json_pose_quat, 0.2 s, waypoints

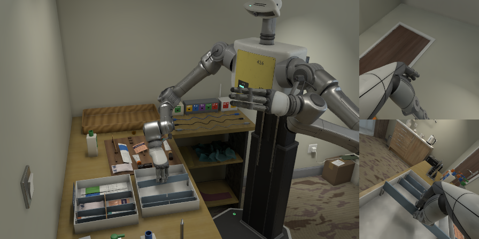R 558 -104 59, 1 4 -100, 32 95 4, 0, tips 17 43 134, 25 57 136, 6 57 135, -12 54 131. L 592 327 609, 54 -84 -2, -79 -50 -35, 104, tips 9 10 133, 25 -112 135, 7 -113 135, -11 -113 131. Base. Camera 1276 918 930, -57 -71 -41, -79 62 1
{"right": {"position": [0.558, -0.104, 0.059], "rotation": [0.002, 0.163, 0.986, 0.019], "gripper": 0.000, "thumb": [0.017, 0.043, 0.134], "index": [0.025, 0.057, 0.136], "middle": [0.006, 0.057, 0.135], "ring": [-0.012, 0.054, 0.131]}, "left": {"position": [0.592, 0.327, 0.609], "rotation": [0.222, 0.553, -0.449, 0.666], "gripper": 0.104, "thumb": [0.009, 0.010, 0.133], "index": [0.025, -0.112, 0.135], "middle": [0.007, -0.113, 0.135], "ring": [-0.011, -0.113, 0.131]}, "base": [0.000, 0.000, 0.000]}

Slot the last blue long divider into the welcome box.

{"right": {"position": [0.557, -0.103, 0.058], "rotation": [0.001, 0.163, 0.987, 0.013], "thumb": [0.016, 0.062, 0.126], "index": [0.022, 0.043, 0.130], "middle": [0.006, 0.055, 0.134], "ring": [-0.011, 0.049, 0.129]}, "left": {"rotation": [0.223, 0.553, -0.449, 0.666]}}
